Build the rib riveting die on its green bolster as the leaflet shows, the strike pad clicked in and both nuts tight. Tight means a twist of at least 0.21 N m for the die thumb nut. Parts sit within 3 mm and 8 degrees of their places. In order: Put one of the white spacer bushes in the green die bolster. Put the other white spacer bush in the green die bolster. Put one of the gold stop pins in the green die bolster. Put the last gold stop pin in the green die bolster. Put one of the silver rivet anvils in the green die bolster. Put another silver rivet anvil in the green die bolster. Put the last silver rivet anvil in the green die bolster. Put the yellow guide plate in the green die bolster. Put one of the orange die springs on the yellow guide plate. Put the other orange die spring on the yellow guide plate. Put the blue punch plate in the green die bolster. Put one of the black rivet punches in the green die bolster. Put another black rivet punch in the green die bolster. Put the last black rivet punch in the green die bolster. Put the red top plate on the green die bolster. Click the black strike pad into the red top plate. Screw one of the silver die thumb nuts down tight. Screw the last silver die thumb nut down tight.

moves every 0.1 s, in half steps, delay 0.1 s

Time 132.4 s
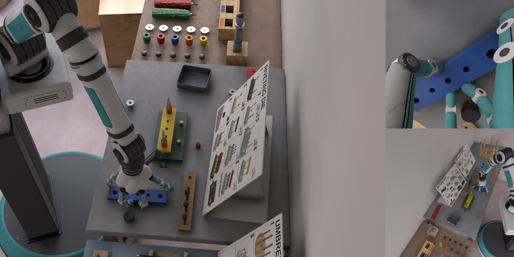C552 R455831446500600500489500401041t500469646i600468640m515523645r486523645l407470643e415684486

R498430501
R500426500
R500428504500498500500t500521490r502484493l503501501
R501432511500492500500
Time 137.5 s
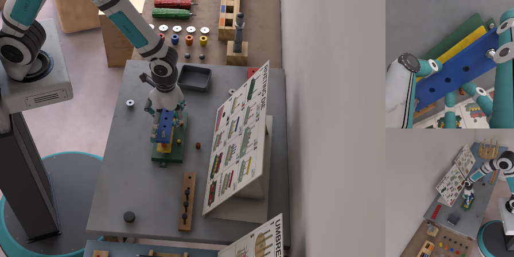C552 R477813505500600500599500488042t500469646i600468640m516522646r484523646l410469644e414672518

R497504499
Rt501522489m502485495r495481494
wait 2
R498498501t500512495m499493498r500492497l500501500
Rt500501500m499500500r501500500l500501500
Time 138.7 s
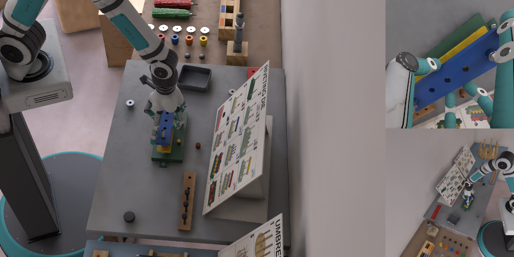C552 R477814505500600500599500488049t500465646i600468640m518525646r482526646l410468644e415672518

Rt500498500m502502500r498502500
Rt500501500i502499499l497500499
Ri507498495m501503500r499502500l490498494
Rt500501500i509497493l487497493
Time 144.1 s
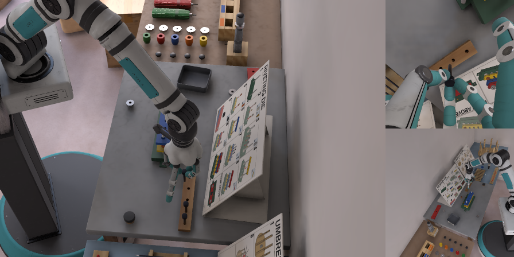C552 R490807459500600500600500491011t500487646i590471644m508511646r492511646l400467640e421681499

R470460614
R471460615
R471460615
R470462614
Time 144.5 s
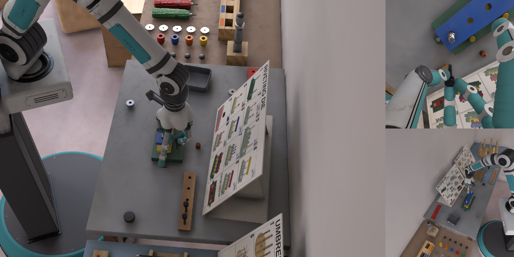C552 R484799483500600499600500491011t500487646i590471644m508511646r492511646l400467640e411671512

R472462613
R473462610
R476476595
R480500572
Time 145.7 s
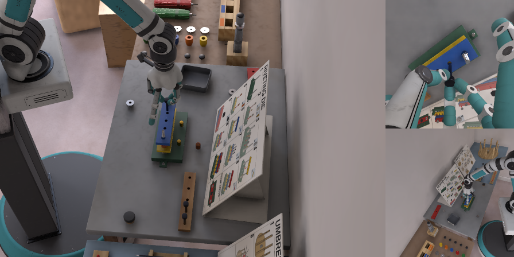C552 R477798513500600500600500491011t500487646i590471644m508511646r492511646l400467640e403666523

R499508498
R499510498
R497520499
R497532499
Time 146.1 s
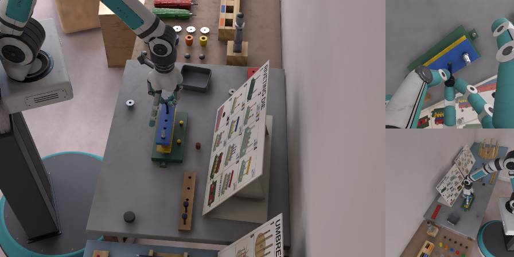C552 R477801513500600500600500491011t500487646i590471644m508511646r492511646l400467640e405667523

R497540499
R497540499
R497532499
R499522498
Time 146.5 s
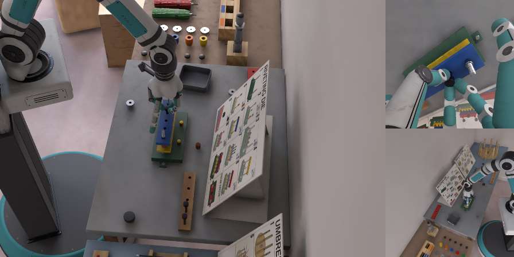C552 R477810513500600500600500491011t500487646i590471644m508511646r492511646l400467640e411670522

hold
hold
R498498501
hold
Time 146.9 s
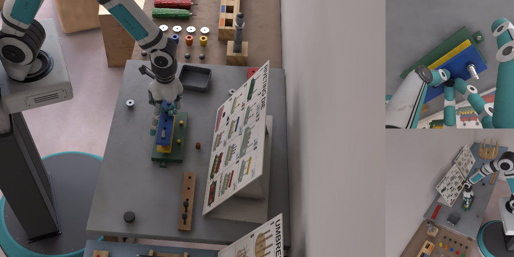C552 R477811513500600500600500491011t500487646i590471644m508511646r492511646l400467640e412670522

hold
hold
Rt500506497m497496498r503496498
Rt500499500m500499500r500499500
Rm500501500r500501500
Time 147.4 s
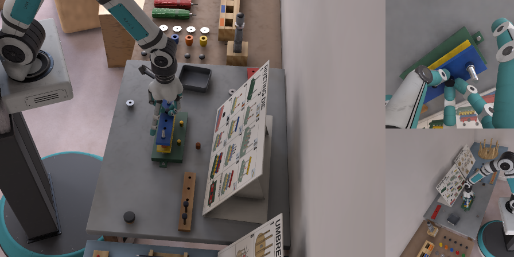C552 R477811513500600500600500491012t500486647i590471644m508512647r491512646l400467640e412670522

Rr500501500
Rt500500499m500501499r499501499
Rt500499499m501501499r499501499
Rt500495500i501500499m503504500r497504500l499500499
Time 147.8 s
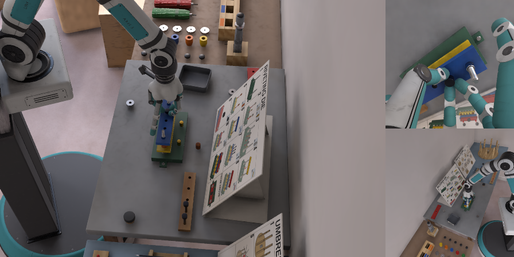C552 R477811513500600500600500491015t500485646i590471644m509513646r491513646l400467640e412670522

Rt500494500i511496494m504505500r497505500l494498495
Ri516495490m503504501r498503501l492497494
Rl490497492
Ri510497493l493498494
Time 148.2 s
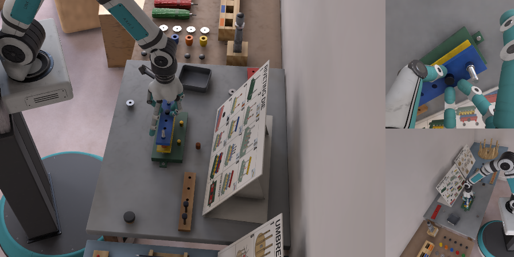C552 R477811513500600500600500491026t500479646i603467636m512517647r488517647l393465634e412670522

Ri507498495l495498495
R497488499i506498496l497499497
R497468499i504499497
R498444496i502499498
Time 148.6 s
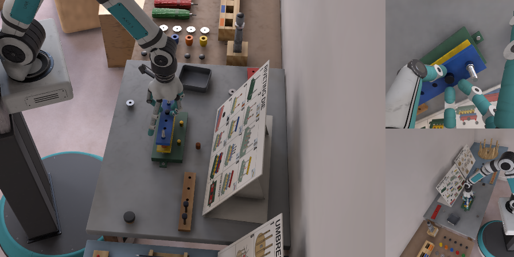C552 R477808513500600500600500491026t500479646i612464630m512518647r488517647l388463630e410669522

R500422496
R503426483m500499500
R507448461500504500500i502499498
R512478431500508500500
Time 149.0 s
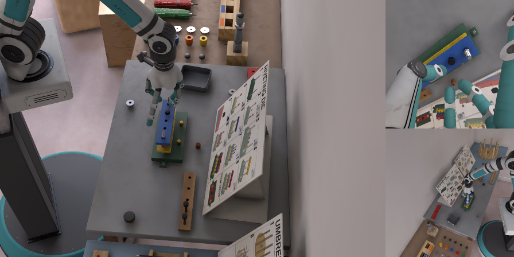C552 R478794509500600500600500490026t500479646i611464631m512517647r488517647l388463629e401666522

R516506407501510502500
R519524392501512502500i501500499
R521530386500514500500
R522528384497514499500
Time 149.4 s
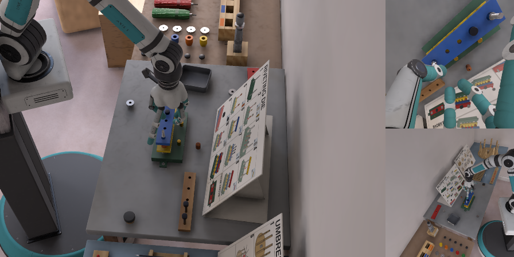C552 R482798487500600501598501481026t500479646i612464630m512517647r488517647l388463629e409670513

R520528385497512499500
R521528386497512499500
R521528386497512499500
R521528386497514499500
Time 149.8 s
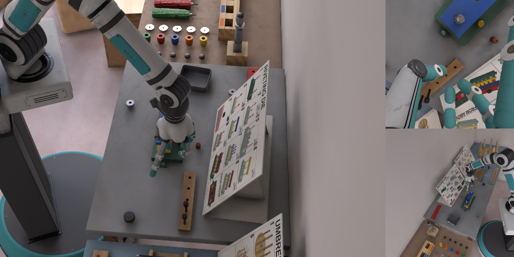C552 R487804462499600501596501472026t500479646i611464631m512517647r488517647l388463629e418678501

R521528386499514498500
R519528392499512498500
R518526402497510499500
R512526427497508499500
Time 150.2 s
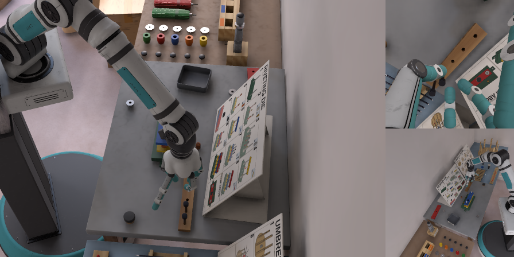C552 R491810439500600501593501464026t500479646i611464631m512517647r488517647l388463629e424689488

R507530461
R502524486499502498500
R499510498
hold
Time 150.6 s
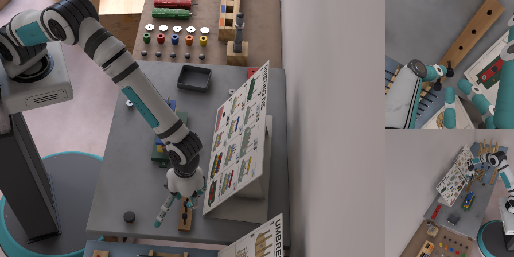C552 R493815433500600501592500461026t500479646i611464631m512517647r488517647l388463629e427694484

hold
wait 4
R497496504
hold
hold
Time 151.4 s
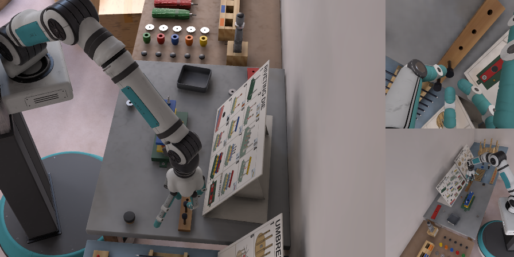C552 R493815433500600500592500461026t500479646i611464631m512517647r488517647l388463629e426694485

hold
R497510499
R499522498
R499526498
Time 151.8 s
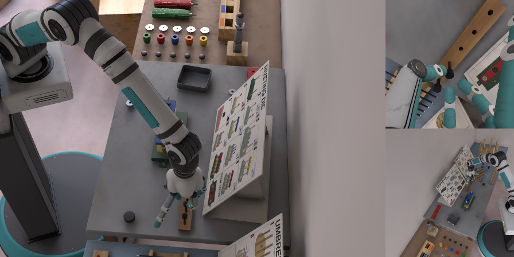C552 R493818433500600500592500461026t500479646i611464631m512517647r488517647l388463629e427695484

R498524501t500501500m499498500r501498500
R496514502t500504500m497496500r503496500
Rm497496500r503496500
R498498501t500504501m496496500r503495500
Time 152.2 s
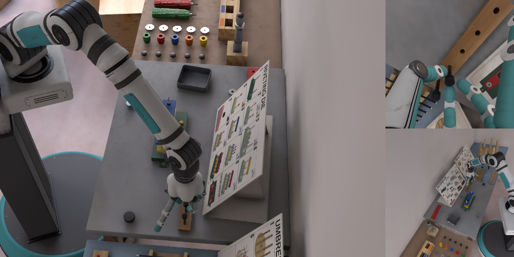C552 R493821433500600500592500461019t500482646i611464631m510514647r490514647l388463629e428697483

Rt500504501m496496500r503495500
Rt500505500m497495500r503495500
Rt500502499m497495499r504495499
Rt500504497i501500499m498497497r503497497
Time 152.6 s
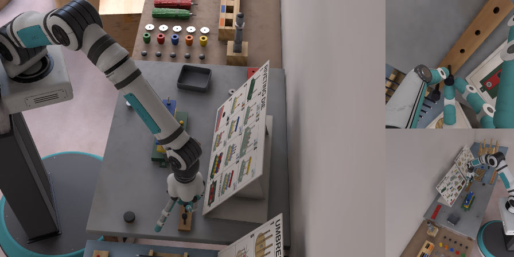C552 R493821433500600500592500461012t500484648i611464631m508511648r492511648l388463629e428697483

Rt500509495i499500501m495494495r505494495l504501504
Rt500514492i496501504m493492493r506492493l506502505
Ri494502505r506491494l506502505
Ri493502506l506502505
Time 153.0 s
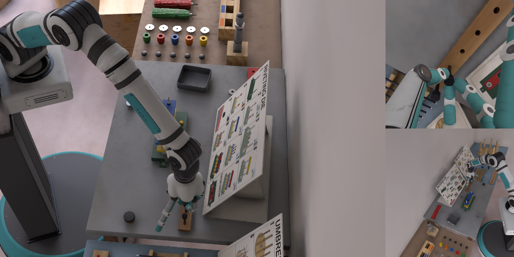C552 R493821433500600500592500461010t500485646i607465634m507510646r493510647l393465634e428697483

Ri494502505l506502505
Ri494502504m494491494l506502505
R498494501i497501502l506502504
R498478501i498501502
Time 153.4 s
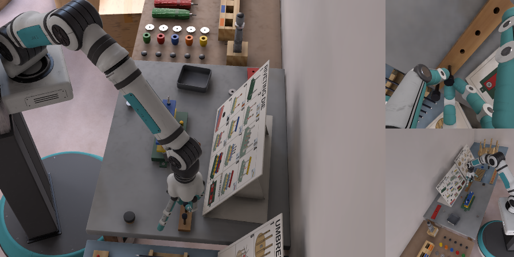C552 R493821433500600500592500461010t500485646i600468640m507510646r492510647l399467639e428697483

R497460504i496501502
R498452514i497501502l504501502
R500452531500498500500i500500499l505502503
R505458563500492500500
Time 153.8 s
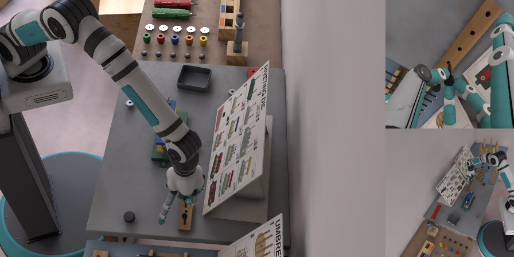C552 R493812436500600500592500462010t500485646i595469643m507510646r492510647l404469642e426692487

R506468593500488500500l504501502
R508472610500488500500
R505470616501486502500
R495470619501486502500l502501501
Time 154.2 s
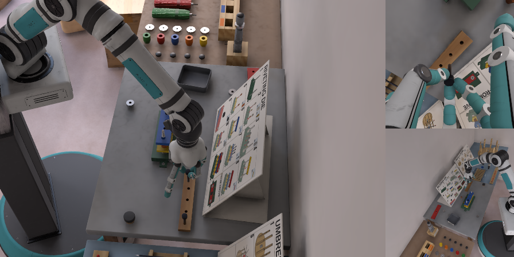C552 R495806458500600500596500471010t500485646i595469643m507510646r492510647l408470644e423683498

R483470618500486500500
R470468614502486499500
R457468611502486499500
R447470607501486502500
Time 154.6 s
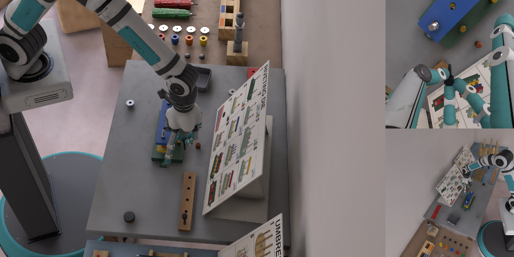C552 R489800483500600499598499481010t500485646i595469643m507510646r492510647l409471645e415673511

R441472601501486502500
R445476586503488501500
R455484570503490501500
R471502544
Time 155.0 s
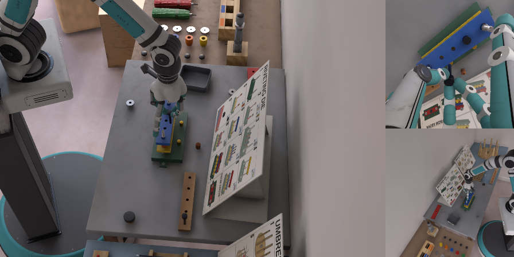C552 R478795502500600500600500490010t500485646i595469643m507510646r492510647l409471645e403666520

R484516522500496500500
R495514507
R498504501503500501500
hold
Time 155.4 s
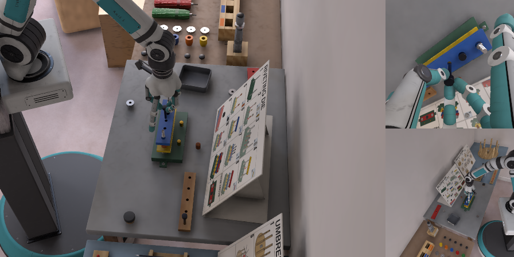C552 R476798505500600500600500492010t500485646i595469643m507510646r492510647l409471645e403666521

hold
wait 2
R499500498
hold
hold
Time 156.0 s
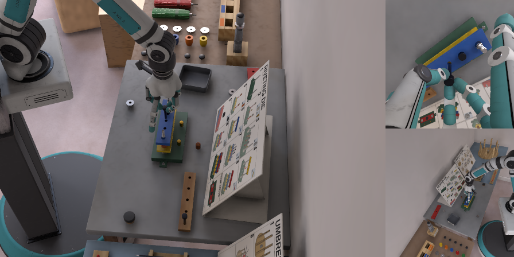C552 R476798505500600500600500491010t500485646i595469643m507510646r492510647l409471645e403666520

hold
R499502498
R498506496
R498508496
R497510499
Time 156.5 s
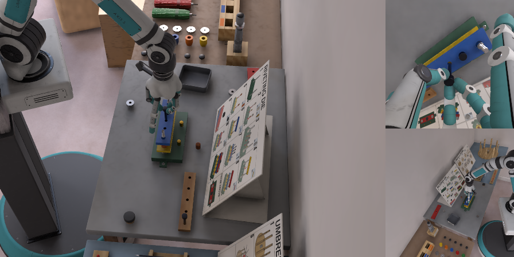C552 R476799504500600500600500491010t500485646i595469643m507510646r492510647l409471645e404667520

R498520501
R498532501
R499540498
R497540499
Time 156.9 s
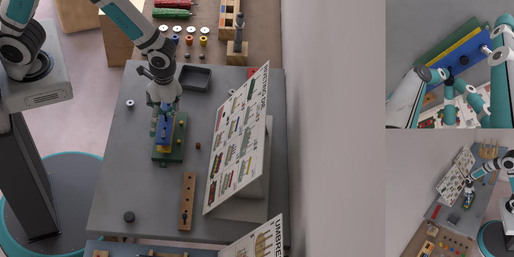C552 R476806504499600500600501491010t500485646i595469643m507510646r492510647l409471645e409669519

R497532499499500498500
R498522501
hold
R499502498
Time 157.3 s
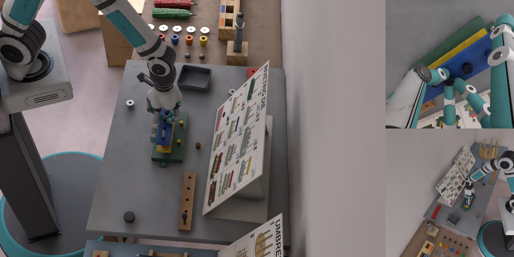C552 R476811505500600500600500491010t500485646i595469643m507510646r492510647l409471645e412671518

R499498498
hold
Rt500509495i504499498m495494496r505493495l501500500
Rt500503499i501500499m498498499r502497499
Rt500499500i499500500m501500500r500501500l499500500
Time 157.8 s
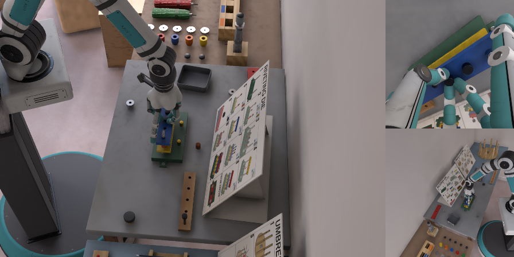C552 R476811504500600500600500491010t500485647i596469642m507510647r492510647l410471645e412671518

Rl499500500
R497498499t500500499i497501502m500501499r499501499
Rt500500499i499500501m500501499
Rt500497500i501500500m502504500r497503500l496499498
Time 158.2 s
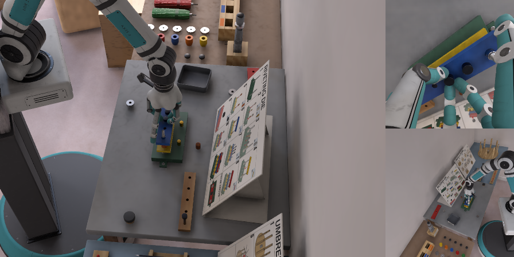C552 R476811504500600500600500491014t500483647i594469644m508512647r492512647l409471645e412671518

Rt500493500i509497494m505506500r496506500l490497494
Rt500494500i513496491m504505500l487496492
Rt500498500i509497494l487496491
Ri511497491l488496491
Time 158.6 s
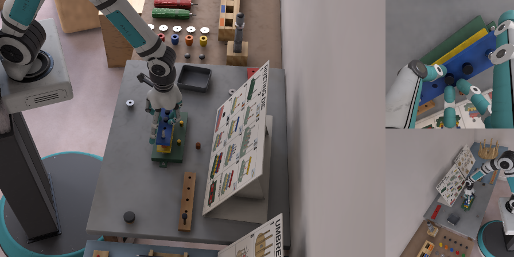C552 R476811504500600500600500491026t500477647i602467638m512517646r488517646l399467639e412671518

Rl491497493
R498494501i507498494l494498495
R498480501
R499462498i502499498
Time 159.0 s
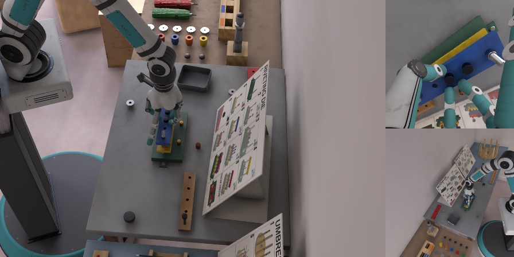C552 R476810505500600500600500491027t500478647i612464631m512517646r487518646l388464630e411670519

R498442496
R499434494
R501450479500506500500t500501500r500499500
R506474459500512500500
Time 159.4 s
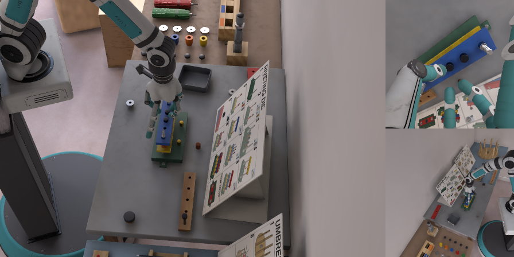C552 R476800504500600500600500491027t500478647i612464630m512517646r487518646l388464630e404667520

R513496428501520502500
R518508406501526502500
R519514394500528500500
R519514390497530499500
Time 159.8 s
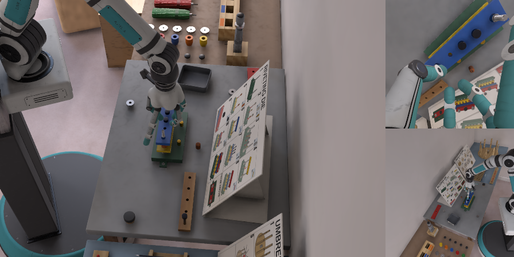C552 R480798487500600501597501475026t500479647i612464630m512517646r487517646l388464630e408670513

R519514387497532499500
R519514387500532500500
R519514387500532500500
R519512387497530499500
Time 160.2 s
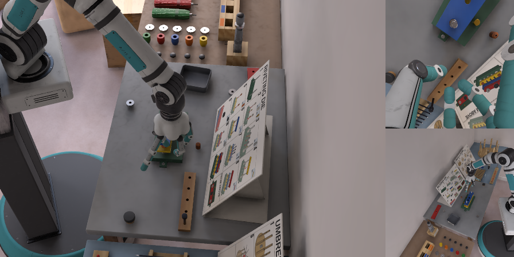C552 R484801463500600501588501453026t500479647i612464630m512517646r487517646l388464630e416677501

R518512388497530499500
R519512390497532499500
R519514392497530499500
R517516400500528500500
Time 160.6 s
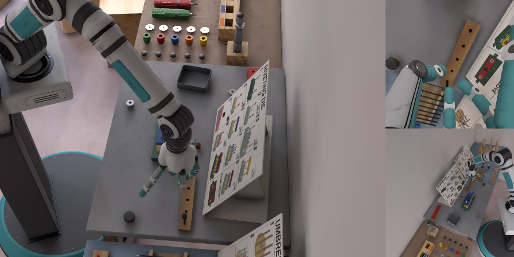C552 R489804439500600500575501434026t500479647i612464630m512517646r487517646l388464630e422687488

R511528425500522500500
R507538452497514499500
R504540476
R500532491497502499500
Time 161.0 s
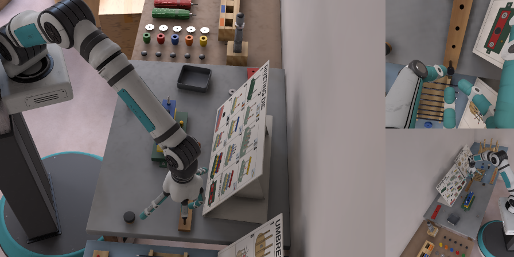C552 R492812424499600501565501424026t500479647i612464630m512517646r487517646l388464630e426697480

R499518498499502498500
hold
R498498501
hold
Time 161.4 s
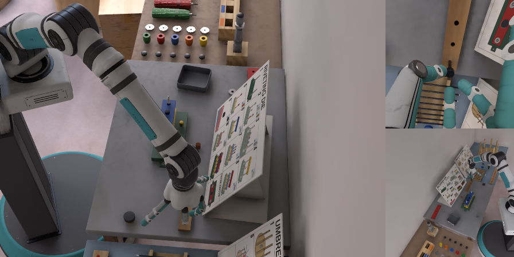C552 R492815423500600500564500423026t500479647i612464630m512517646r487517646l388464630e427698480

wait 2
R497496504
hold
R497496504
hold
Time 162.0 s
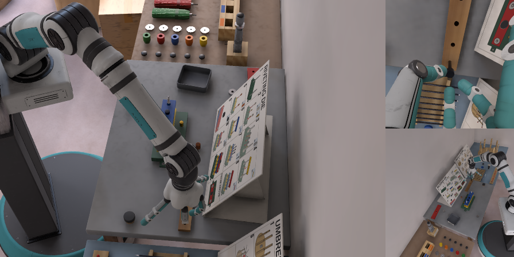C552 R492815423500600500564500423026t500479647i612464630m512517646r487517646l388464630e426698480

hold
hold
R498510501
R497522499
R499528498
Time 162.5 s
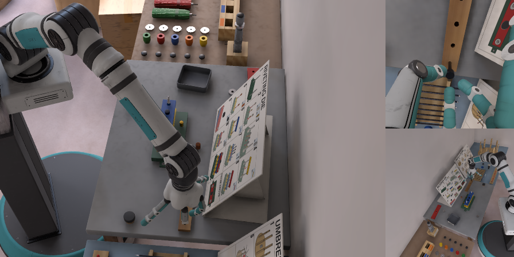C552 R492818423500600500564500423026t500479647i612464630m512517646r487517646l388464630e427699479

R499524498t500502500m499499500r501499500
R498514501t500505500m498496500r503496500
R498502501t500505500
Rt500505500m497496500r503496500
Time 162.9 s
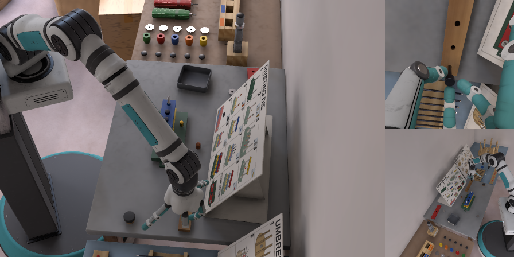C552 R492821423500600500564500423019t500483647i612464630m511515646r489514647l388464630e428701478

Rt500505500m497496500r503496500
Rt500505500m497496500r503496500
Rt500501500m497496500r501500500
Rt500504498m498498498r502497498
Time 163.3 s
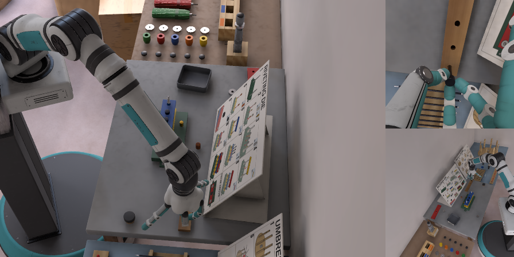C552 R492821423500600500564500423013t500486648i612464630m509512648r491512648l388464630e428701478

Rt500508495i498501501m496495496r505494496l502500502
Rt500513492i495502504m494492493r507491493l506502505
Ri493502506l507502506
Ri495502504r506491494l506502505
